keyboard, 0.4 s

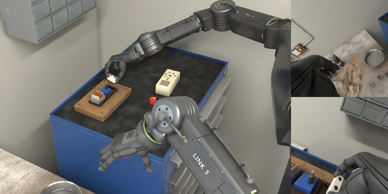R -106 771 1145, -31 92 -25, -84 -14 53, 29, tips 13 17 104, 20 56 105, 5 63 106, -9 36 47, -18 35 43. L -25 603 545, 0 100 0, 98 0 -21, 81, tips 13 10 103, 18 -89 104, 3 -90 105, -11 -90 102, -24 -88 86. Base. Camera 848, 2 60 80, 100 -3 0

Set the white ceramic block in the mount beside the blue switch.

R> a3 f9 s9 q2 x14
